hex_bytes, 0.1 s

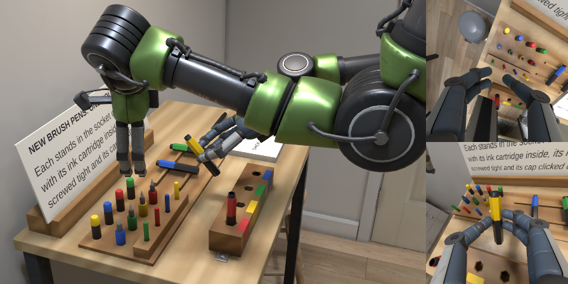R -12 471 835, -79 61 -4, 3 10 99, 14, tips 0 -15 145, 12 16 146, -12 15 146. L -124 413 699, 0 100 0, -1 0 100, 18, tips 0 18 146, 12 -17 147, -12 -17 147. Base. Camera 585, 0 47 88, 100 -1 0

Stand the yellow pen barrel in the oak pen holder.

7C678D78B85392C7AFFF6800800800800800800800800800800800800800800800DB2800800800800800800800800800800800800
